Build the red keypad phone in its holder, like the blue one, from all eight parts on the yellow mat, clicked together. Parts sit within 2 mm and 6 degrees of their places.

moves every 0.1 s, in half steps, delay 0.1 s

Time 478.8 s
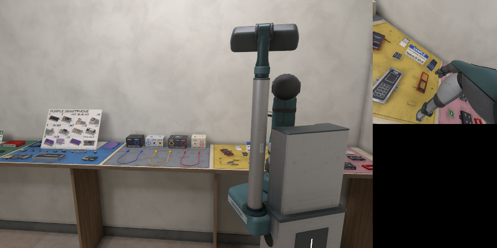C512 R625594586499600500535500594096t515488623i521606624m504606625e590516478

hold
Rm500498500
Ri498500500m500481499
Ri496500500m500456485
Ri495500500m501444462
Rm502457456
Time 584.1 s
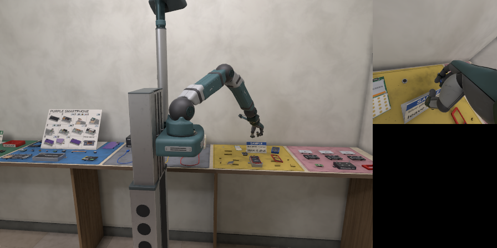C512 R614613651492598515584499554012t517528606i517566608m506543574e548505575

R489540577490476492500
R492552551495484494500
R494552527497492497500
R497544508
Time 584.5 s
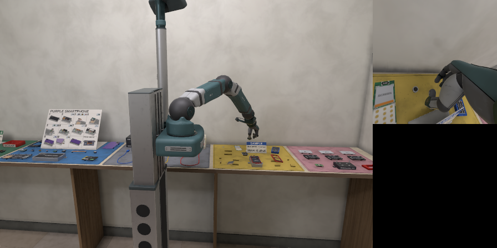C512 R612622664494600508575500566012t517528606i517566608m506543574e548519583

R499530501
R500516500
hold
hold
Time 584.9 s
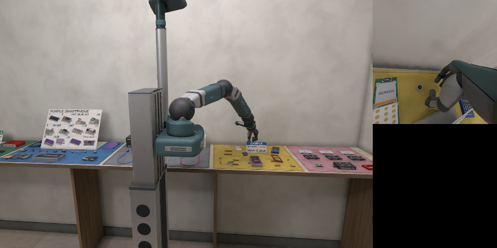C512 R612627665494600507575500567012t517528606i517566608m506543574e548525584

hold
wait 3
R491512508500500500500
R482524516501498501500
R479532519
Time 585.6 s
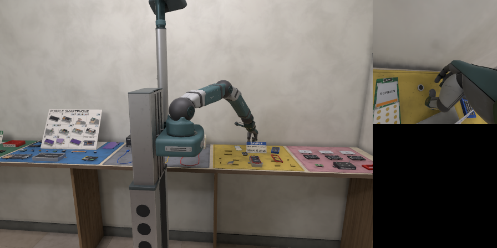C512 R611629666493599508574500567012t517528606i517566608m506543574e548526585

R483532518501500501500
R488530511501500501500
R494526505
R497520503
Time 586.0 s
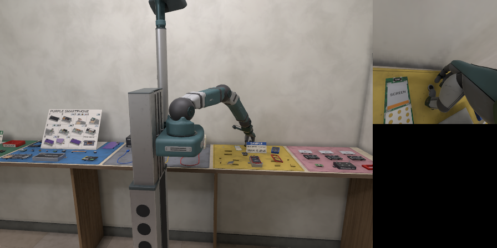C512 R608635669492599508574500567012t517528606i517566608m506543574e547532587

R499516501
hold
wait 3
Rt500505500i500495500
hold
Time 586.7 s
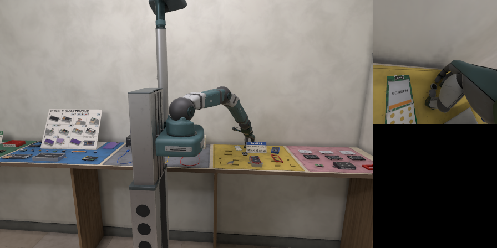C512 R607638669492599509574500567012t517528606i517566608m506543574e547534587

Ri501495500
Ri501495500
Rt500498500i500499500
Rt500500499i500498499m500500498
